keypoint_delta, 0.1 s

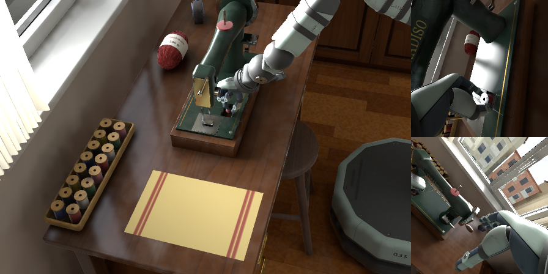R 190 752 1282, 0 100 0, -96 0 30, 81, tips 13 -10 103, 18 89 104, 3 90 105, -11 90 102. L 7 1025 1054, -15 98 -14, 68 0 -73, 10, tips 13 -23 104, 13 -54 106, 5 -37 54, -8 -34 49. Camera 1109, -4 73 68, 100 6 0

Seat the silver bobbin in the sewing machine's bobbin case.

R500500500500500500500500500 L495504501493500506507500491t501487497i502511497m500500500r500500499
